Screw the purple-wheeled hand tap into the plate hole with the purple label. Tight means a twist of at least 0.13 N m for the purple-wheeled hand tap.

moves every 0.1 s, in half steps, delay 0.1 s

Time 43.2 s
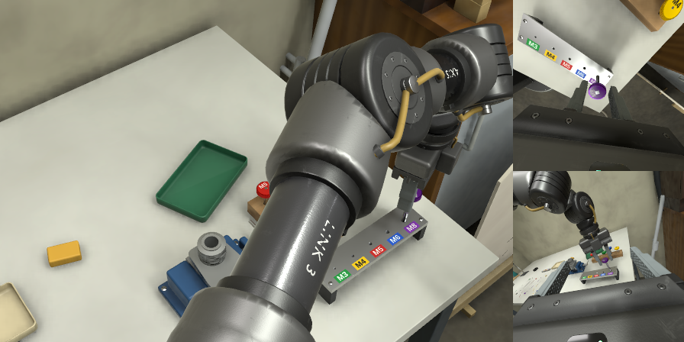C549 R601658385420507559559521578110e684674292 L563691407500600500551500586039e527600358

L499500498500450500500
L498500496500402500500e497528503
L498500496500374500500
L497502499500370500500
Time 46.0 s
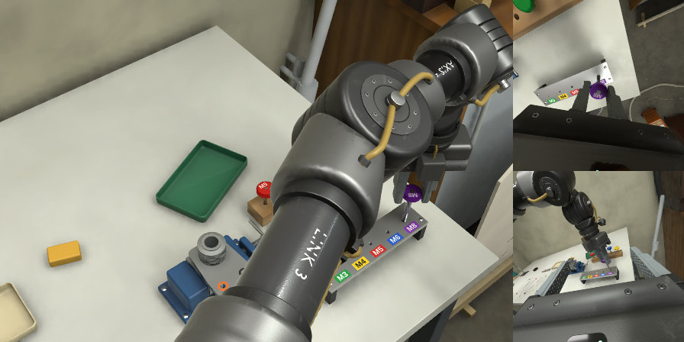C549 R601658385420507559559521578110e684674292 L563692407500600500600500505029e529608358

L500500500500550500495e491482504
L500500500500596500500
L500500500500624500500
L500500500500632500500
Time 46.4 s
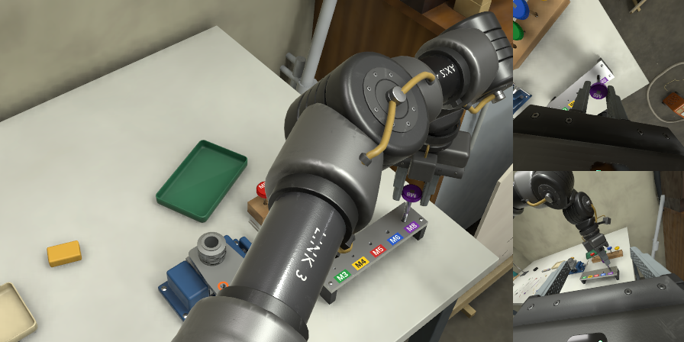C549 R601658385420507559559521578110e685675293 L563692407500600500589500454029e527604358

L500500500500630500500e497484503
L500500500500632500500
L500500500500630500500e500496500
L500500500500632500500e499502503
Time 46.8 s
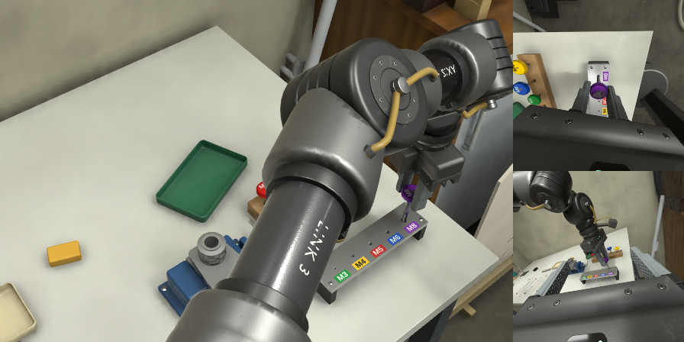C549 R601658385420507559559521578110e684674292 L563692407500600500520500402029e527601359

L500500500500630500500e500508500
L500500500500632500500e501500497
L500500500500632500500e500498500
L501500497500632500500e500500500
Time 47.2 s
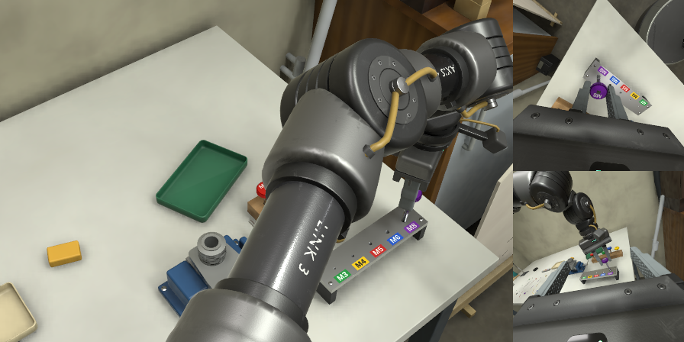C549 R601658385420507559559521578110e684674292 L563692407500600500445500416029e527602359

L499500498500632500500e497500499
L499500498500632500500e499500498
L499500498500630500500e500504500
L499500498500630500500
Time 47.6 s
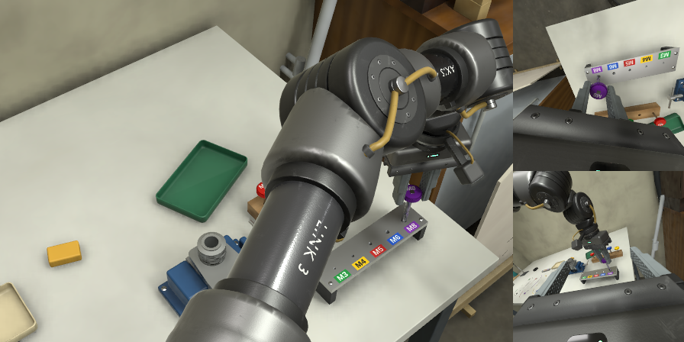C549 R601658385420507559559521578110e684674292 L563692407500600500401500490029e526602359

L499500498500632500500e499498498
L499500498500634500500e500504500
L499500498500632500500e500508500
L499500498500630500500e500500500
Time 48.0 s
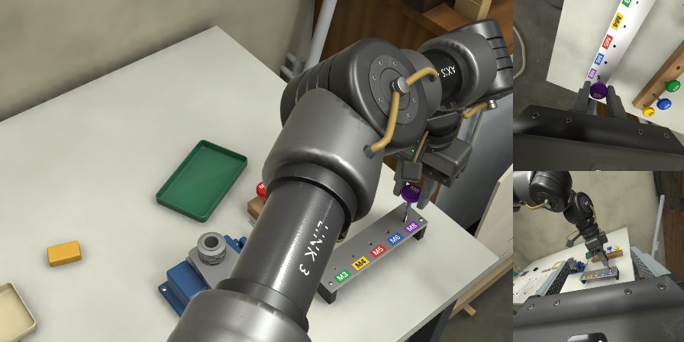C549 R601658385420507559559521578110e684674292 L563692407500600500429500571029e526602359

R499500498 L499500498500632500500e500498500
L499500498500632500500e500500500
L497500499500630500500
L497500499500630500500e499488498
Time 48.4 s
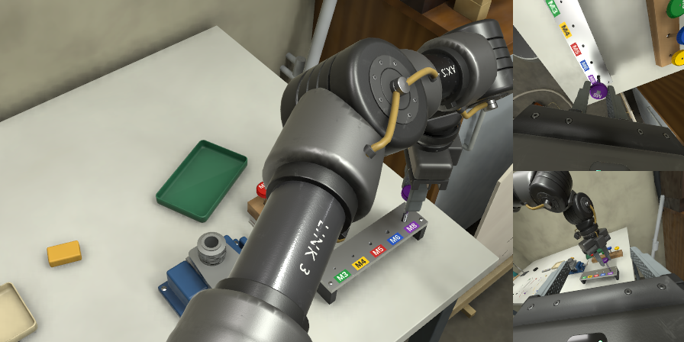C549 R601658385420507559559521578110e684674292 L563692407500600500511500599029e527602359

L498500501500632500500
L498500501500624500500
L498500501500588500500
L498500501500546500510
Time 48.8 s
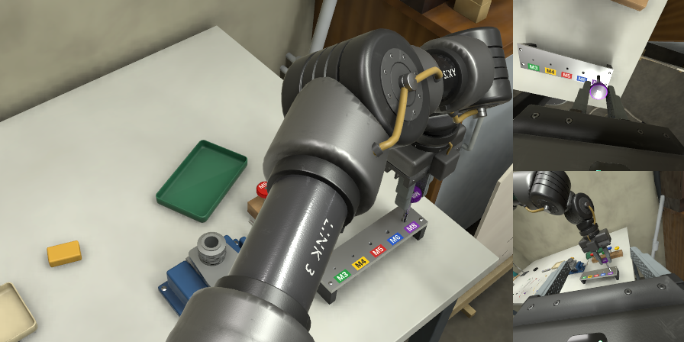C549 R601658385420507559559521578110e684674292 L563692407500600500584500554029e527598358

L498500501500516500500
hold
L500500500
hold
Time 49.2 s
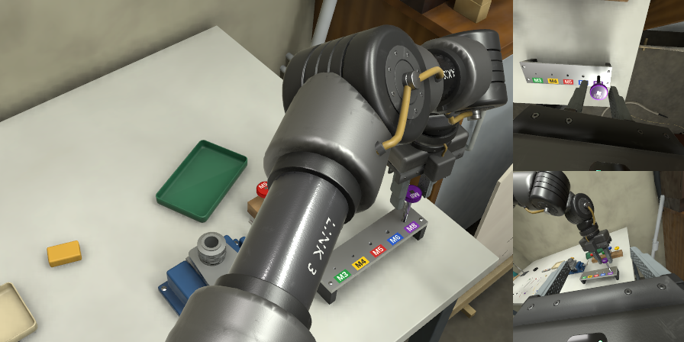C549 R601658385420507559559521578110e684674292 L563692407500600499588500548039e527597358

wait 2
L500500500500452500500
L500500500501402502500
L500500500501372502500
L499500498500370500500
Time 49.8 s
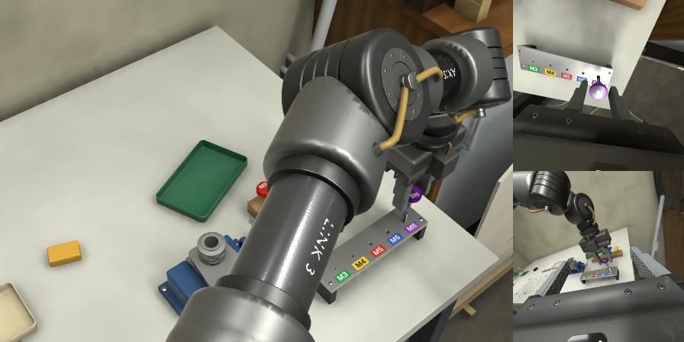C549 R601658385420507559559521578110e684674292 L563692407500600500561500579039e527600358

L499500498500370500500
L497500499500370500500
L500500500500372500500
L500500500500370500500e505520498
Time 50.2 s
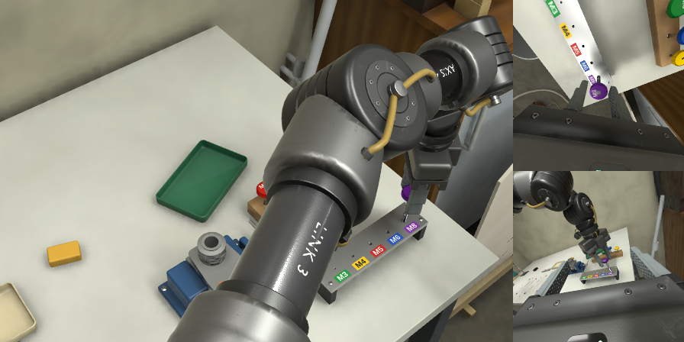C549 R601658385420507559559521578110e684674292 L563692407500600500479500598039e527606359

L499500498500370500500e504512498
Re500502500 L500500500500370500500e502500499
L498498501500370500500e500498500
L499502498498370501500e502498499
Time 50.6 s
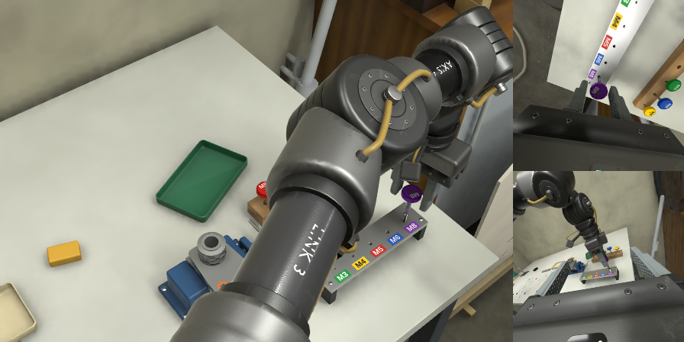C549 R601658385420507559559521578110e684673292 L563692407501600500417500555039e528607358

L500498500500370500500
L500500500500370500500e500502500
L500498500500370500500e498498501
L499500498500370500500e500498500
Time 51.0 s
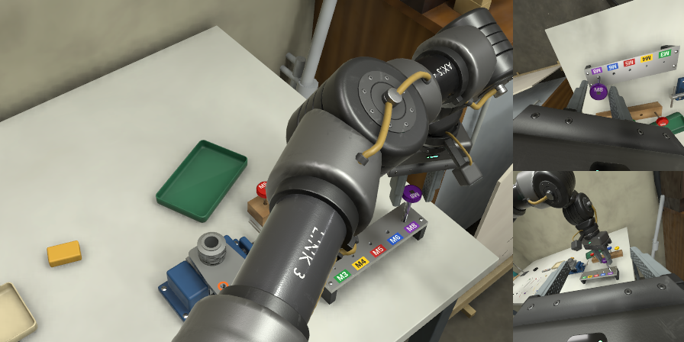C549 R601658385420507559559521578110e684674292 L563692407501600500404500471039e528607358

Re501504502 L499502498498370501500e502500499
L498498501500370500500e500500500
L499502498498370501500e500500500
L500498500500368500500e498498501
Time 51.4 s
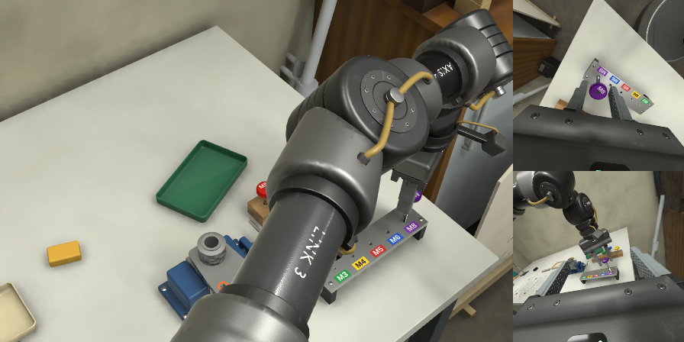C549 R601658385420507559559521578110e684674292 L563692407500600500471500404039e528607358

L499502498498368501500e504502498
L500498500500370500500e500500500
L500500500500370500500e500500500
L498498501500370500500e498498501
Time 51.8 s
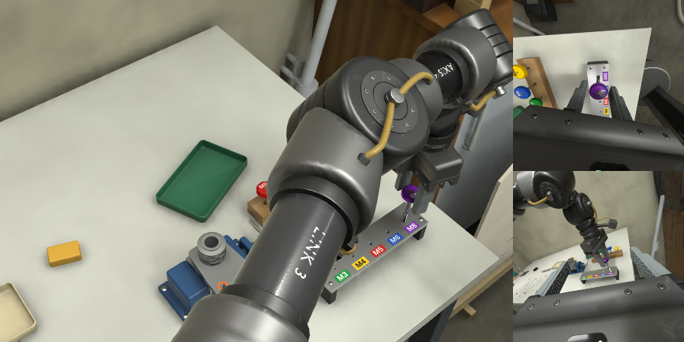C549 R601658385420507559559521578110e684674292 L563692407500600500546499411039e528607358

L499500498500370500500e500502500
Re502506504 L500500500500378500486e502502499
L500500500500418500500
L500500500500464500500
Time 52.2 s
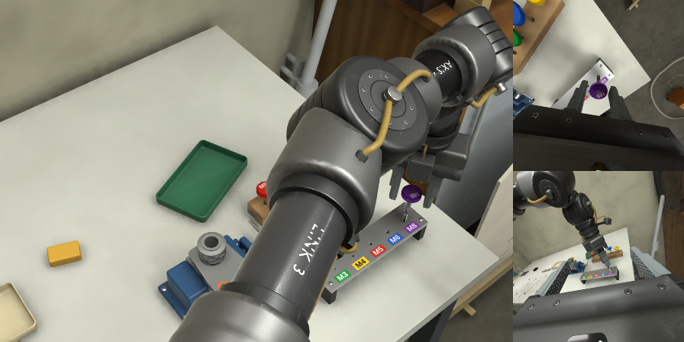C549 R601658385420507559559521578110e684674292 L563692407500600500599500486039e528608358

hold
hold
hold
L500500500500508500495
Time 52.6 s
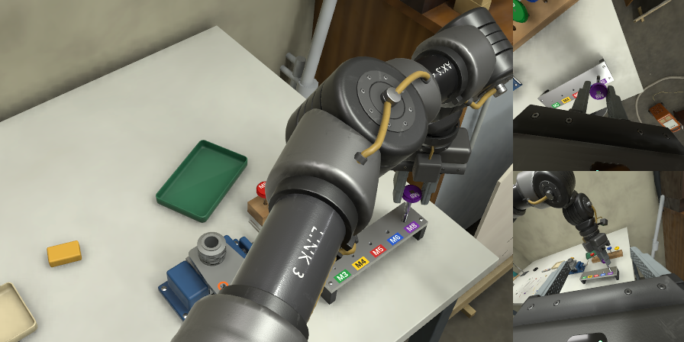C549 R601658385420507559559521578110e684674292 L563692407500600500600500493029e528608358

L500500500500548500500
L500500500500596500500
L500500500500624500500
L500500500500630500500
